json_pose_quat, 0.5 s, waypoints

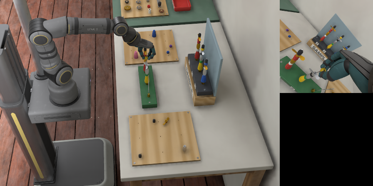R 457 8 196, 0 0 -100, 100 0 0, 9, tips 13 28 105, 20 48 106, 6 51 105. Base. Camera 360 -1191 1286, 3 67 -74, 100 -8 -3
{"arm": {"position": [0.457, 0.008, 0.196], "rotation": [0.000, -0.709, -0.706, 0.000], "gripper": 0.009, "thumb": [0.013, 0.028, 0.105], "index": [0.020, 0.048, 0.106], "middle": [0.006, 0.051, 0.105]}, "base": [0.000, 0.000, 0.000]}

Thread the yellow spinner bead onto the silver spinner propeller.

{"arm": {"position": [0.457, 0.009, 0.172], "gripper": 0.000, "thumb": [0.014, 0.033, 0.103], "index": [0.020, 0.046, 0.105], "middle": [0.006, 0.049, 0.105]}}
